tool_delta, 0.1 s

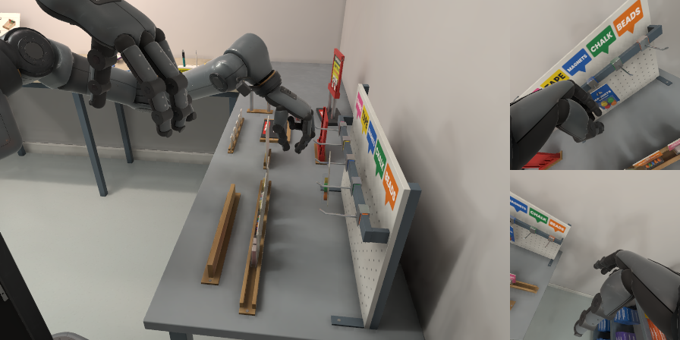R -133 152 380, 0 100 0, 92 0 -39, 96, tips 17 -13 122, 29 106 123, 6 107 125, -18 107 121. L 90 377 711, 1 100 -2, -99 2 12, 10, tips 17 -33 123, 25 -60 125, 6 -60 125, -13 -40 66. Base. Camera 638, 1 53 85, 100 -1 0

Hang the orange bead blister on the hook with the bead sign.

R500500500500500500500t500500500 L501534534498500499501t500500500i500500500m500500500r500500500 B500500500
